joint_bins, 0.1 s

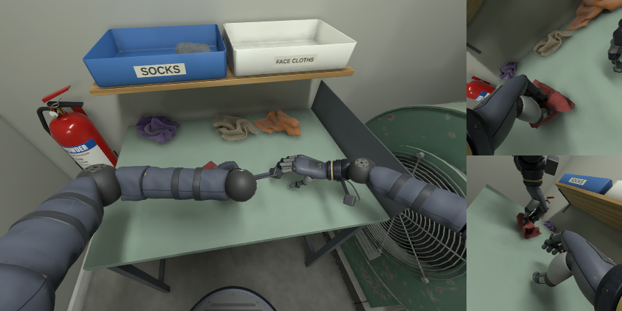R joints 43 62 -68 96 -39 35 92, 497 -178 853, 16 47 -87, 28 82 50, 56, tips 15 11 124, 21 82 125, 4 82 125, -12 83 122, -27 85 109. L joints 62 16 -90 108 21 -104 104, 483 4 852, 10 3 -99, -95 -29 -10, 6, tips 15 -30 125, 22 -52 126, 3 -50 126, -12 -47 122, -28 -49 109. Torso joints 690. Base. Head 0 49. Camera 129 0 1399, 66 0 -75, 0 -100 0

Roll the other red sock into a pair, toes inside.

128 128 128 128 128 128 128 148 128 128 128 128 128 128 128 128 128 128 128 128 128 128 128 128 130 138 123 142 131 121 0 128 128 128 128 128 128 128 128 128 128 128 128 128 128 128 128 128 128 128 128 128
